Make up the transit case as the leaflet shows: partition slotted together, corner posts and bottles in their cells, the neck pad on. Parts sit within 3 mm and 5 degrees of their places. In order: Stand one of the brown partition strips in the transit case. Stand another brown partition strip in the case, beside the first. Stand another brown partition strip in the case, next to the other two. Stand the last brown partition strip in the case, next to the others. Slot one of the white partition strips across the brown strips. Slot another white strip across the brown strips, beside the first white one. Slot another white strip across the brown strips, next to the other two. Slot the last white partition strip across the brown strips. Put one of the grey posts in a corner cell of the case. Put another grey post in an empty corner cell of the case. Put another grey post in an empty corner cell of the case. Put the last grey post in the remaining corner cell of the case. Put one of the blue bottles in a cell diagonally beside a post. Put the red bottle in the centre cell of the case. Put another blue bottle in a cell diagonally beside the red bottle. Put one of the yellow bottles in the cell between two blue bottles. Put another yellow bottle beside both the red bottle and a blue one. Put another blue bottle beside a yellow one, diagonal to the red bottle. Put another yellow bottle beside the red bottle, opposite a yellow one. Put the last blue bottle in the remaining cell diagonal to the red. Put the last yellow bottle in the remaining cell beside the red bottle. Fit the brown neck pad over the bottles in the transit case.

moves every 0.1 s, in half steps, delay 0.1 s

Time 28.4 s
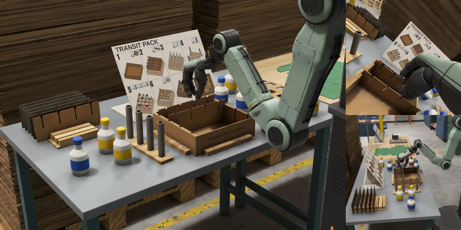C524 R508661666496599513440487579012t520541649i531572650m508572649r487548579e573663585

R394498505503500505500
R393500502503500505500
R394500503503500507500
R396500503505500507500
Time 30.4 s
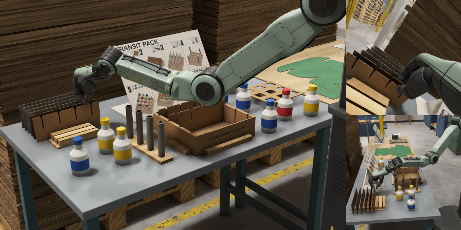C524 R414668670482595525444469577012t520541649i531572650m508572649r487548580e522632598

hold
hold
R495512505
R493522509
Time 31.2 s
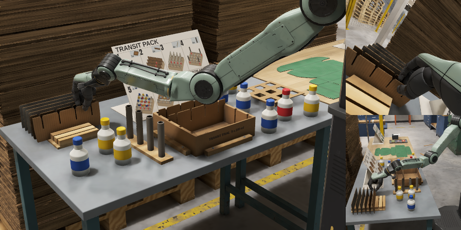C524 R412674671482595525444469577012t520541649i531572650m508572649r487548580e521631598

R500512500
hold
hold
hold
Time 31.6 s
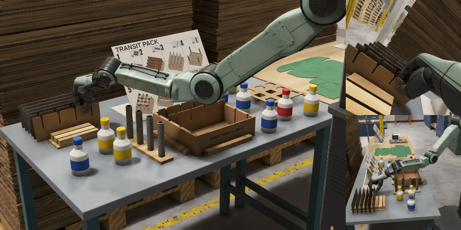C524 R412676671482595525444469577012t520541649i531572650m508571649r487548580e521631598

R498500502493500495500t500504500i500497501m500498501
R497500504484500487500t500505500i500496501m500496501
R497502506482500487500t500505500i499495500m500496500
R497506506482500487500t500505500i499493499m500495500
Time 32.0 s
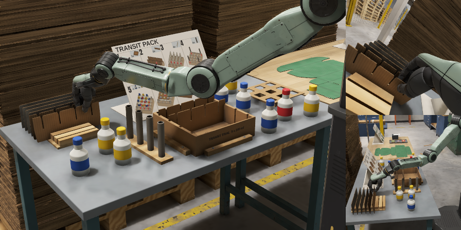C524 R412675672487598517442479579004t520545649i531568651m508567650r487548580e517625602

R497506506482502485500t500505500i500493499m500495500
R497508506482502487500t500503499i500498499m500501500
R497508506489500492500t501510496i499498499m500500499r500500497
R499504504t502516494i498497498m500499498r500500496
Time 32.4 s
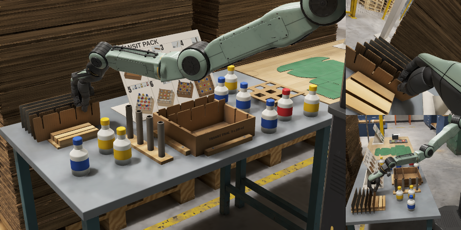C524 R412676672495600506442492581000t520546649i531564650m508564649r487548579e511614606

R502484502t502516494i499495498m500497498
R502462500498500500500i499493498m499495498r500500496
R510440499t501514495
R522426499i498493497r500500497
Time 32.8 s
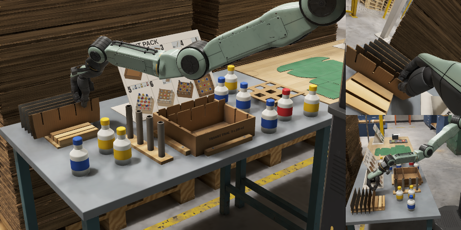C524 R413668672496600505442493581000t520548648i531565650m508565649r487548574e512616606

R531418498r500501497
R537410497
R547410499r500501497
R556412502
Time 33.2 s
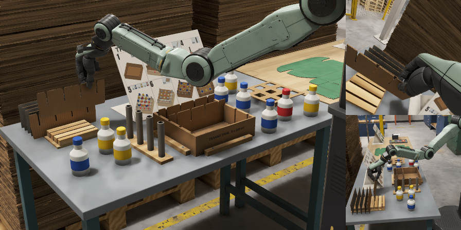C524 R421649671495600506442492581000t519548648i530565649m507565649r487549571e516621606

R568424506r500501497
R582440508
R593460514
R599480516m500494497r500501499
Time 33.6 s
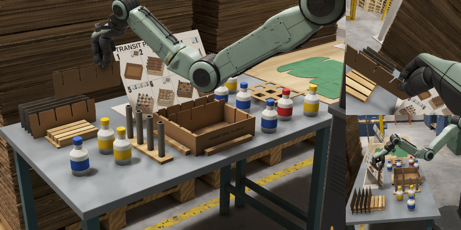C524 R435636672495600506442492581000t519548648i530565649m507565649r487550568e521625608

R605492517
R605498513
R604500507
R605500499
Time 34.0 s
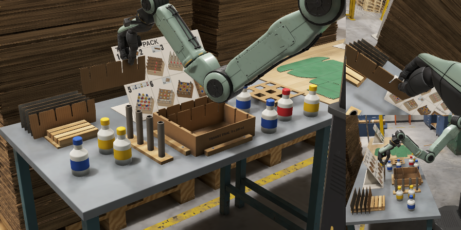C524 R461634675495600506442492581000t519548648i530565649m508565649r487551567e535637610

R604500491498502498500
R603502485
R602504479
R601504472
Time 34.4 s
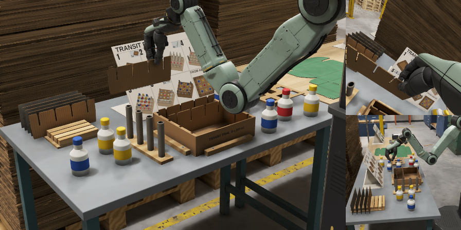C524 R484634672495600506442492581000t519548648i530565649m508565649r487551567e547646608

R601510472
R601516474
R600526478
R596536482
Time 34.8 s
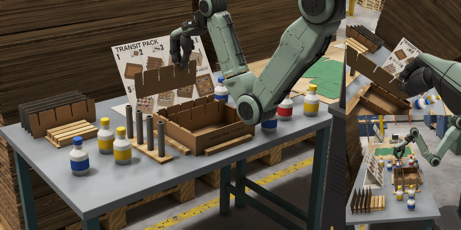C524 R506638666495600506442492581000t519548648i530565649m508565649r487551567e560654603

R593546485
R591552489
R586556492498502498500
R582556494
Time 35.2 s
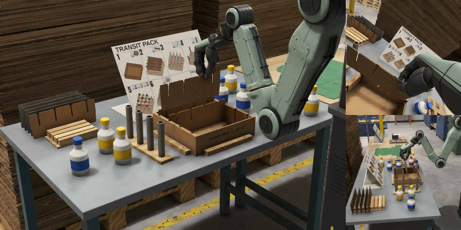C524 R526649663496600505442493582000t519548648i530565649m508565649r487551567e575661592

R565546495498500498500
R545534496
R525520498
hold
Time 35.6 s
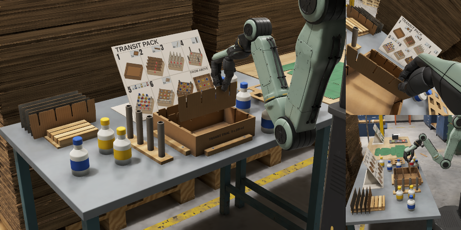C524 R537657662496600505442494581000t519548648i530565649m508565649r487551567e582664583

hold
R500504500502500500500
R500508500504500503500
R500514500504500503500
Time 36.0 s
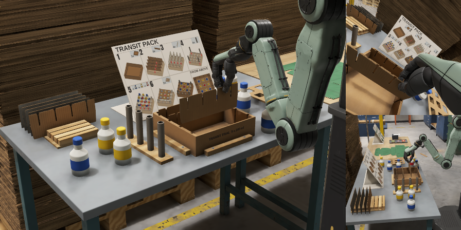C524 R537657662496600506442492581000t519548648i530565649m508565649r487551567e583665582

R500522500
R500526500
R500526500
R500534500
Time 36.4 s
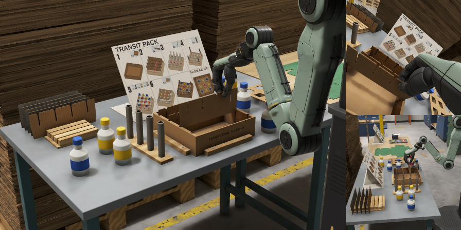C524 R537663662495600507442492581000t519548648i530565649m508565649r487551567e585665577

R500544500
R500550498
R500550500
R500540500
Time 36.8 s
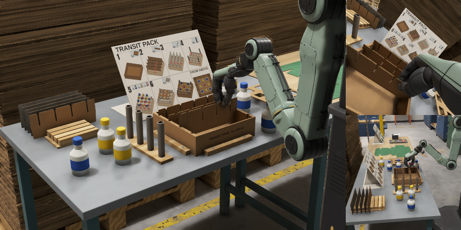C524 R537673662495600507442492581000t519548648i530565649m508565649r487551567e588666570

R500526500
R500512500
hold
hold
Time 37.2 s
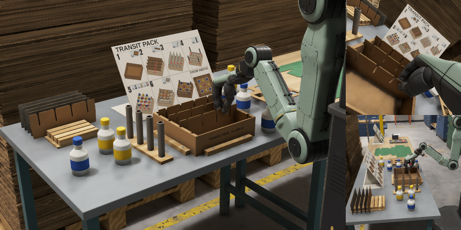C524 R537677662495600507442491581000t519548648i530565649m508565649r487551567e588666568

R500500500t501507498i500497499m500497499
R500498500t500501500i500499500m500499500
Rt500499500i500501500m500501500
hold
Rt500500499i500501500m500501500
Rt500499500i500501500m500502500
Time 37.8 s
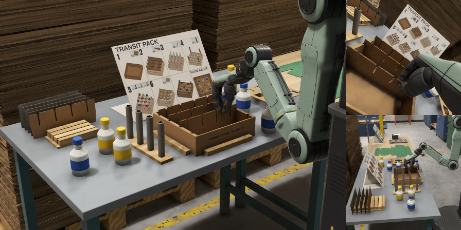C524 R537677662495600507442492581002t519545648i530566650m508566649r487551567e588666568

Rt500496500i500504500m500504500
R500496500
R500478500r500499504
R498454500i500502500r500497507
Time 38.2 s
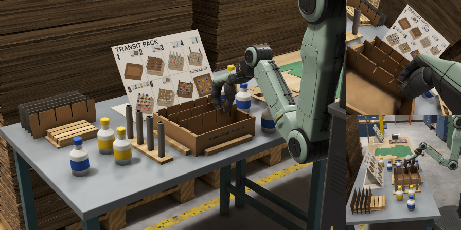C524 R537675662495600507442491581009t519542648i530570650m508570649r487551568e588666569

R488432502501500504500t500499500m500501501r500497508
R469426504501500506500r500499507
R436452507501500506500r500500505
R408484509501500506500m500501500r500500504
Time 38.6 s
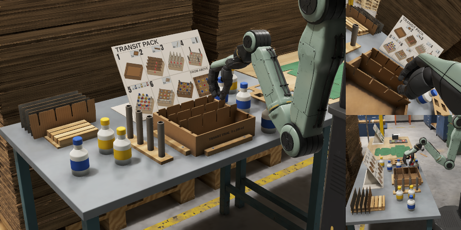C524 R529661663491599508443488581011t519541648i530571650m508571650r487548577e583665579

R393498511501500506500
R391500510503500507500
R393500511503500507500
R393502511503502508500
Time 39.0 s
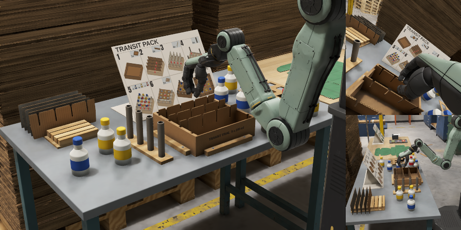C524 R508661665488599509444486581011t519541648i530571650m508572650r487548580e577664584

R393502511503502508500
R393502511503500508500
R393500513503500508500
R393500511503500507500
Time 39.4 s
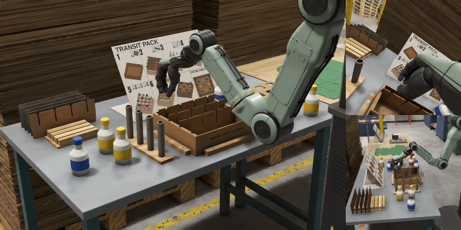C524 R484661668483598511445482581011t519541648i530571650m508572650r487548580e566660589

R393502511503500507500
R393504511503500508500
R393504511503500508500
R395506513505500509500
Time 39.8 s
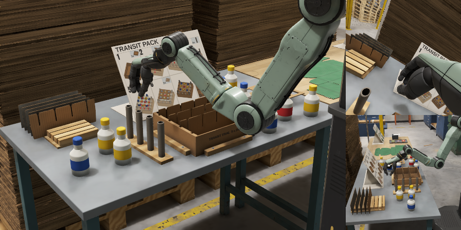C524 R457661671478597512446478581011t519541648i530571650m508572650r487548580e550653595

R393510511505500509500
R393512511503500508500
R395512511503500508500
R397514511505500509500
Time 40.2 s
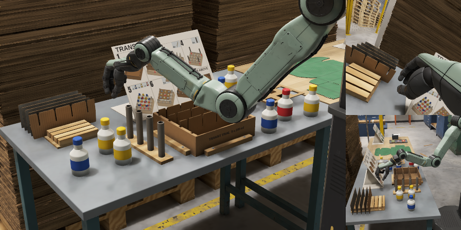C524 R433663674474596513447474581011t519541648i530571650m508572650r487548580e536644599

R404516510
R412514509503500507500
R428512508503500507500
R448512507503500507500
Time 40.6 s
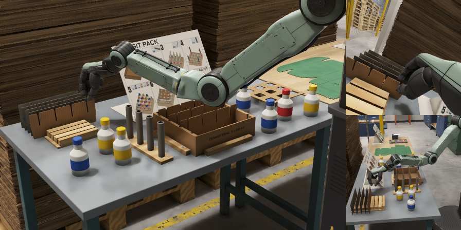C524 R415666675470594515448471580011t519541648i530571650m508572650r487548580e526635602

R469508504
hold
hold
hold
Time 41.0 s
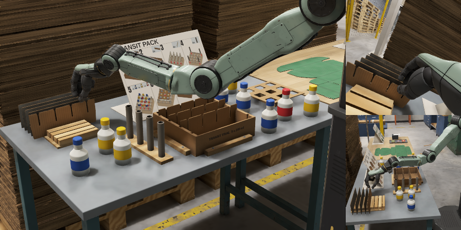C524 R409667676468594516449469580011t519541648i530571650m508572650r487548580e521629603

hold
hold
R495512507500498500500
R490524513
R492526511
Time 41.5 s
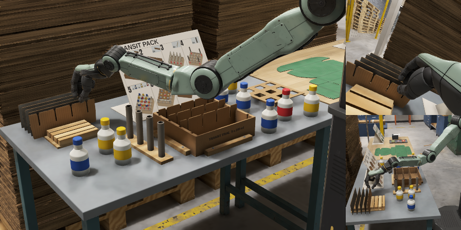C524 R408669677468594516448469580011t519541648i530571650m508572650r487548580e520627604

R497522504
R500514500
R500506502
R495500505
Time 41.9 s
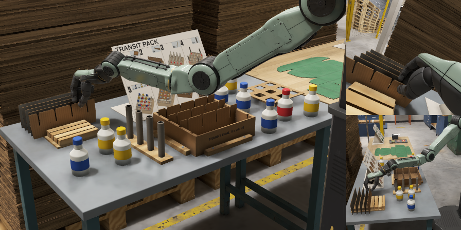C524 R408673678468594515448469580011t519541648i530571650m508572650r487548580e520626605

R495500507
R495500507
R497498506
R502498498
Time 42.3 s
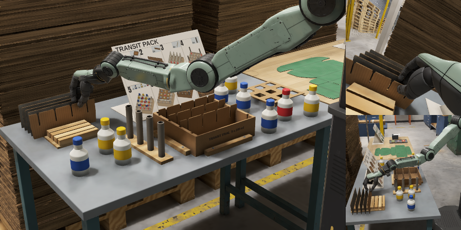C524 R407673679468594515448469580011t519541648i530571650m508572650r487548580e518624606

R505500493
R505504493
R502506498
R500510500
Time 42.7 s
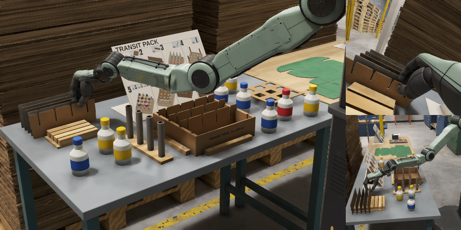C524 R407674679468593516448469580012t519541649i530571650m508572650r487548580e519626605

R500512500
R500512498
R500512498
hold
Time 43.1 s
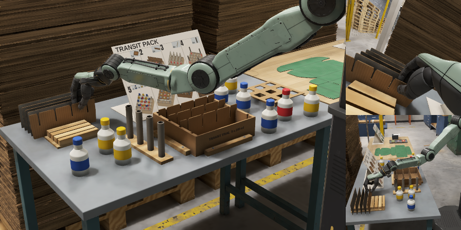C524 R407676678468593516448469580011t519541649i530571650m508572650r487548580e519626605

R500510500498498498500
hold
hold
hold
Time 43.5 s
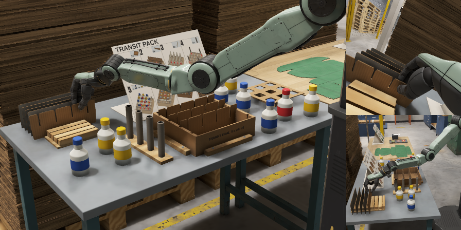C524 R407676679468593516448468579011t519541649i530571650m508572649r487548580e519626605

hold
hold
Rm501500501
hold
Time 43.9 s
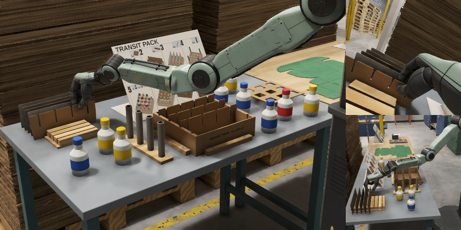C524 R407676678468593516448468579011t519541649i530571650m508572649r487548580e519626605

R502510498
R503508494
R503510492496502497500
R503510494m499500500
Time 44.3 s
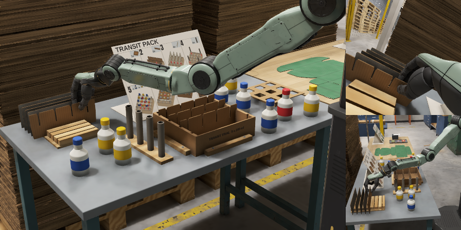C524 R408676678468593516448469579011t519541648i530571650m509572650r487548580e520627605

hold
R500502502498500500500
hold
hold
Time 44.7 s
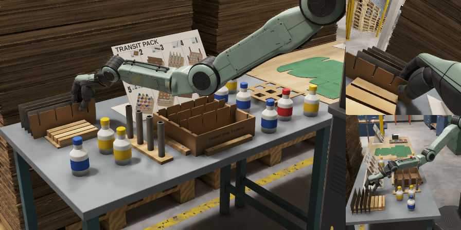C524 R408677677469594514448470580011t519541648i530571650m508571650r487548580e520626605

R500500502493498495500t500501500m500498500
R497500504485496490500t500504500i500496500m500495500
R495500505484496487500m500495500
R497500506484496487500t500504500i500496500m500495500
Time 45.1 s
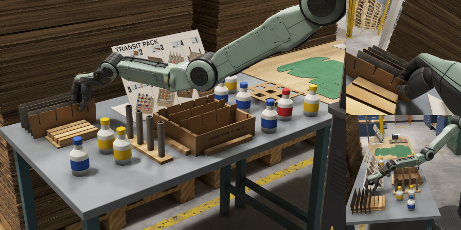C524 R408677677473596507445479581006t519543649i530569650m508567650r487548580e516619608

R497498506485496490500t500504500i500496500m500496500
R497500506487496490500t500499500i500496500m500501500
R500500502489498492500i500496500
Rt500506498i500499499m500498499
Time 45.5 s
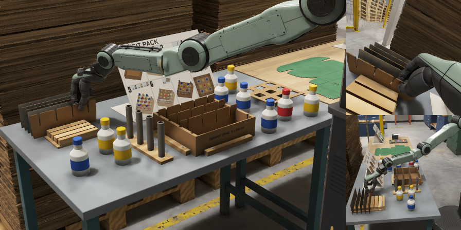C524 R408677678481598497442491581002t519543649i530564650m508564650r487548580e511606614

Rt501512497i499498499m500495499r500501497
Rt502517495i499496498m500492497r500500496
Ri499494497m499492496
Rm499491495r500500497
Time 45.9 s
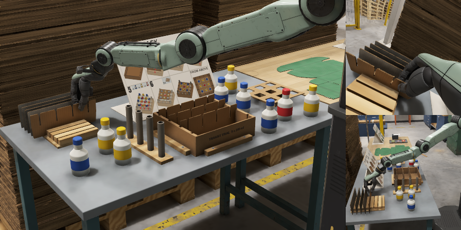C524 R408677678482598495442493581000t520546648i530564649m509564650r487549577e511605614

Ri499494498m499491496r500500497
R500496500r500500497e493484503
R500486500r500501497e495472503
R500472500r500501497e498466502
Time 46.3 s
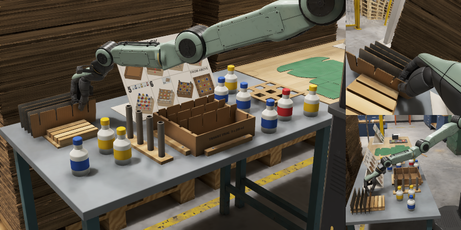C524 R408676678482598495442493581000t520546648i531563649m509563650r487548573e510602614

R500468500e500468502
R500474500r500501497e500474502
Re500490500
hold
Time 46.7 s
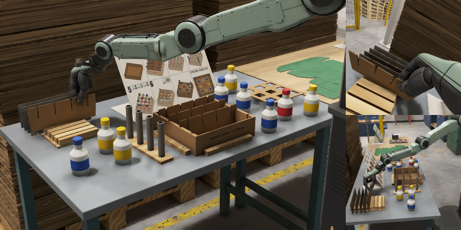C524 R408671678482598495442493581000t520546649i531564649m509563650r487550569e510597614

Rr500501498
hold
hold
R508490499
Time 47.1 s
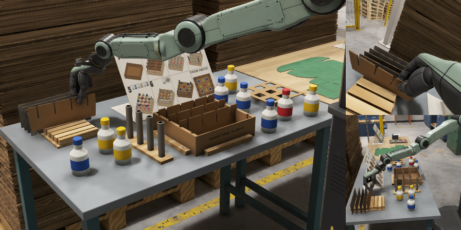C524 R408671678482598495442493581000t520546649i531564649m509563650r487551567e510597614

R516482498
R521482497
R521478495
R529474492
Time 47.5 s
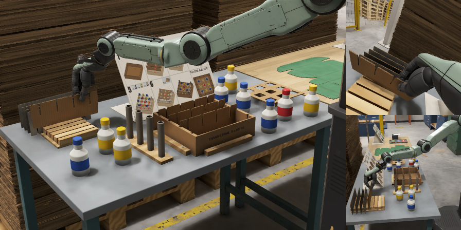C524 R411667677481598495442493581000t520546649i531564649m509563650r487551567e516610612

R537470493
R539470494
R542466492
R552460487
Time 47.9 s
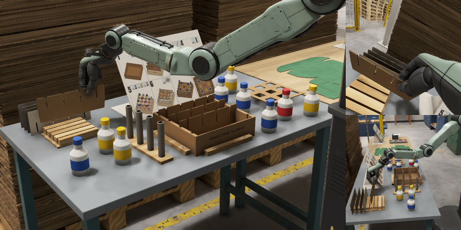C524 R419660676481598496442492581000t520546649i531564649m509563650r487551567e523620609

R563454487
R571452486
R577452485
R585456482
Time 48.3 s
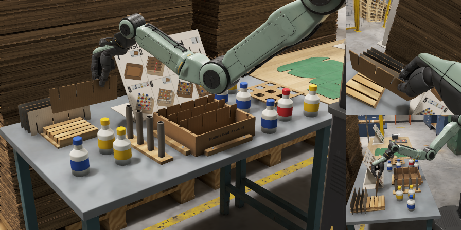C524 R433650673481598496442492581000t520546649i531564649m509563650r487551567e532630606

R594464481
R600472480
R604480481497500495500
R606488481
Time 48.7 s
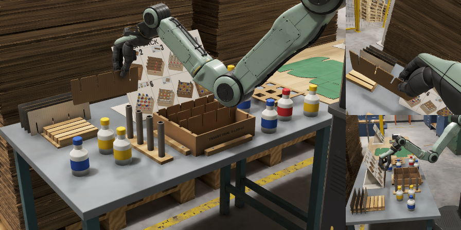C524 R452643669480598496442492581000t520546649i531564649m509563650r487551567e540637604

R606496479
R606500479
R606502479
R606502481
